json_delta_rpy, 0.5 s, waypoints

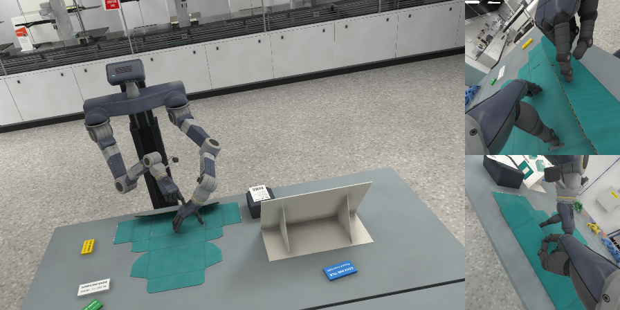R 477 93 850, 7 2 -100, 92 38 7, 0, tips 33 78 95, 28 110 121, 5 40 64, -10 38 59, -22 37 54. L 617 129 815, 3 -4 -100, 3 100 -4, 96, tips 15 12 123, 21 -106 124, 4 -106 126, -13 -107 122, -28 -104 102. Base. Camera 2021 159 1932, -86 13 -50, 23 96 -14

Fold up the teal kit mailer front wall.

{"right": {"position": {"x": -43.1, "y": -23.9, "z": 21.0}, "rotation": {"roll": -0.3, "pitch": 0.7, "yaw": -0.4}, "thumb": {"thumb_x": -0.3, "thumb_y": 0.2, "thumb_z": 0.6}, "index": {"index_x": -1.0, "index_y": 5.7, "index_z": -2.4}, "middle": {"middle_x": 0.0, "middle_y": 0.2, "middle_z": 0.7}, "ring": {"ring_x": -0.1, "ring_y": -0.6, "ring_z": 0.1}, "little": {"little_x": 0.4, "little_y": 0.2, "little_z": 0.3}}, "left": {"position": {"x": -2.6, "y": -0.3, "z": -27.7}, "rotation": {"roll": 2.1, "pitch": 1.5, "yaw": 0.4}, "grip": 0.92, "thumb": {"thumb_x": 2.6, "thumb_y": -7.6, "thumb_z": 1.8}, "middle": {"middle_x": -3.2, "middle_y": -6.2, "middle_z": 0.8}}, "base": {"forward": -0.2, "left": 0.2, "turn_left": 0.0}}
